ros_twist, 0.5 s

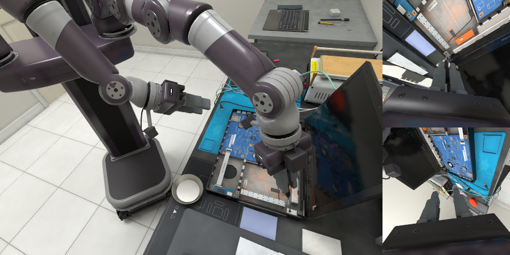R 432 326 935, 14 86 -49, -60 -32 -73, 32. L 685 411 870, 32 11 -94, 0 99 12, 11. Camera 811 177 1291, -66 19 -73, 38 92 -10

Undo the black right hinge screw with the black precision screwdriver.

right_twist: {linear: {x: 0.000, y: 0.000, z: 0.000}, angular: {x: 0.00, y: 0.00, z: 0.00}}
right_gripper: {position: 0.032}
left_twist: {linear: {x: 0.000, y: -0.001, z: 0.000}, angular: {x: -0.65, y: -0.23, z: 1.96}}
left_gripper: {position: 0.000}
